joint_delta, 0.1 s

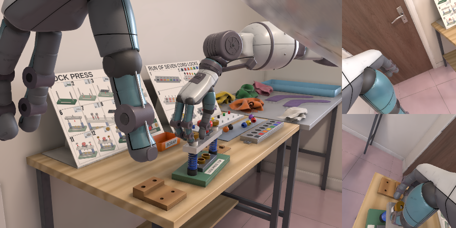R joints 139 52 -97 110 105 -54 -14, 707 -101 137, 1 -1 -100, 36 93 0, 29, tips 23 33 153, 34 83 155, 8 80 153. L joints 133 85 -63 122 86 -88 37, 598 428 305, 0 0 -100, -100 0 0, 119, tips 22 14 152, 30 -130 154, 6 -130 154. Torso joints 265. Base. Camera 396 625 387, 45 -86 -24, -88 -47 2

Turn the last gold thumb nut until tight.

R450468557424630400236500t500501500i500500500m500500500 L500500500499500500499500 B500500500
